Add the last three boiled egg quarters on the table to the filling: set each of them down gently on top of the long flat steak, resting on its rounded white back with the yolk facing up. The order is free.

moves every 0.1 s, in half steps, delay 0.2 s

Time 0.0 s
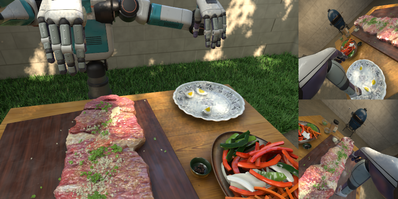C534 R463540344500600500519500402093t515490622i521603619m504605623r487605619l472601598e384524386 L544552408500600500481500598093t515510622i521397619m504395623r487394619l472398598e560557490

hold
Lm500501500
Li498500500m500515501r500508502l500502501
Li496500500m500539494r500536501l501519507
Li495500500m501557477r501558485l504543503
Lm502549466r503559464l509559481
Lm502527472r504536463l509546467
Lr502514474
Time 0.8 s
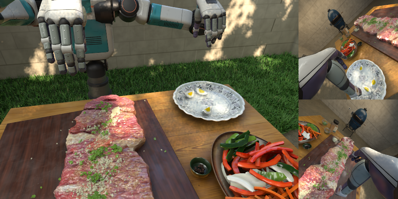C534 R463540344500600500519500402093t515490622i521603619m504605623r487605619l472601598e384524386 L544552408500600500481500598070t515510622i516397619m505454603r489454606l475444601e560557490

Lm501503494r501502490l503505489
R499498502 Lr501501495l502502495
R486498500 L503512495500496500500t500496500i500503501r500501497l501501497
R464496500 L507534486500490500500t500492500i499506502r500501497
R444494501 L510556475500484500500t500490500i499509502
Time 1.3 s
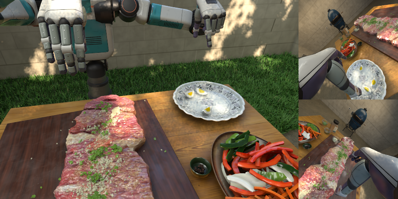C534 R462540344500600500519500402093t515490622i521603619m504605623r487605619l472601598e383525386 L544553407500600500479500598063t515509622i516397619m507464587r491468580l482467572e560558490

R431492502 L511572469500476500500t500490499i499510502
R427492501 L515578467500470500500t500491496i500509498
R422492500 L516580465498470499500t500489489i500509493
R420492501e429500512 L516580465498468499500t500490487i500509488
R418490502e429502515 L515580464498468499500t501490489i501509487
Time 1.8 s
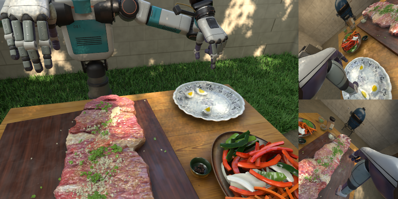C534 R443538343500600500519500402093t515490622i521603619m504605623r487605619l472601598e366527387 L548572399500600500458500591039t515492617i515413619m507464587r491469578l481467571e558566489

R421490502e439506514 L515580464498468499500t501494494i502509491
R425494500e440508517 L516580465500470500500t501495497i501504495
R432492500 L515572467501476498500t500496498i500503498
R443492502 L512560475499482497500t500495499i500503499m500500499r500500498l501500499
R463494501 L508538484498488499500t500499499i500501500m499500500r500500499l501500500
